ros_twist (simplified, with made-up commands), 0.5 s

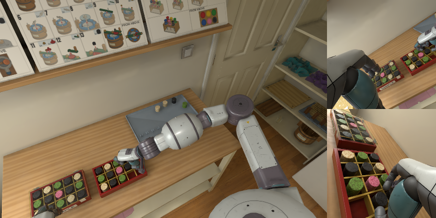R 682 167 44, 3 4 -100, 71 71 5, 27, tips 24 25 133, 25 90 135, 9 55 83. L 425 450 331, 0 -1 -100, -100 -1 0, 119, tips 21 14 152, 30 -130 154, 6 -130 154. Base. Camera 199 222 1024, 58 -32 -75, -47 -88 1

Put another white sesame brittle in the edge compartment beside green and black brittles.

right_twist: {linear: {x: 0.100, y: -0.108, z: 0.051}, angular: {x: 0.00, y: 0.00, z: 0.00}}
right_gripper: {position: 0.029}
right_thumb: {thumb_x: 0.000, thumb_y: 0.006, thumb_z: -0.002}
right_index: {index_x: 0.000, index_y: -0.003, index_z: 0.000}
right_middle: {middle_x: 0.000, middle_y: -0.001, middle_z: 0.010}
left_twist: {linear: {x: 0.000, y: 0.000, z: 0.000}, angular: {x: 0.00, y: 0.00, z: 0.00}}
left_gripper: {position: 0.119}
left_thumb: {thumb_x: 0.000, thumb_y: 0.000, thumb_z: 0.000}
left_index: {index_x: 0.000, index_y: 0.000, index_z: 0.000}
left_middle: {middle_x: 0.000, middle_y: 0.000, middle_z: 0.000}
cmd_vel: {linear: {x: 0.000, y: 0.000}, angular: {z: 0.000}}
